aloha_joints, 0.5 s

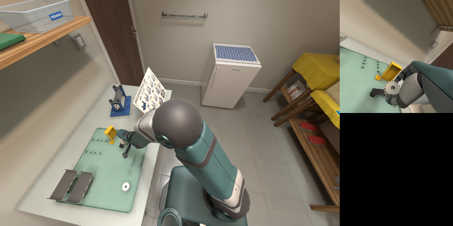R joints -70 32 123 -29 9, 233 534 135, 1 30 -96, 44 85 27, 21, tips 15 21 124, 15 70 125, 7 45 62. Torso joints 660. Base. Camera 12 189 803, 59 13 -80, 21 -98 0
[-1.221, 0.566, 2.153, -0.503, 0.158, 0.22, 0.015, 0.021, 0.124, 0.015, 0.070, 0.125, 0.007, 0.045, 0.062, 0.660, 0.000, 0.000, 0.000]

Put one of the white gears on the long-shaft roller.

[-1.168, 0.681, 1.914, -0.499, -0.244, 0.06, 0.016, 0.037, 0.121, 0.017, 0.054, 0.122, 0.007, 0.045, 0.062, 0.660, 0.000, 0.000, 0.000]
